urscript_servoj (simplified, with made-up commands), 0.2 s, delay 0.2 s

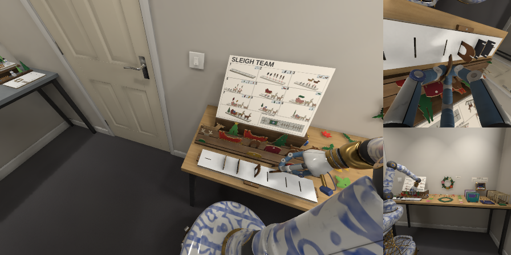R joints 33 8 -7 119 30 72 -124, 364 -101 90, 10 52 -84, 33 78 53, 1, tips 0 -10 147, 6 5 146, -6 5 146. Torso joints 402. Base. Head 16 48. Camera 16 174 605, 65 19 -74, 28 -96 0
servoj([0.5790, 0.1422, -0.1270, 2.0842, 0.5306, 1.2637, -2.1614])
rq_move(254)
set_thumb([0.000, -0.010, 0.147])
set_index([0.006, 0.005, 0.146])
set_middle([-0.006, 0.005, 0.146])
set_torso([0.402])
set_base([0.000, 0.000, 0.0000])
set_head([0.2879, 0.8320])

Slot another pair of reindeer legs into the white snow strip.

servoj([0.6401, 0.2459, -0.1178, 2.0640, 0.5320, 1.3563, -2.5325])
rq_move(255)
set_thumb([0.000, 0.000, 0.142])
set_index([-0.004, -0.003, 0.140])
set_middle([0.004, -0.002, 0.140])
set_base([0.000, 0.000, -0.0001])
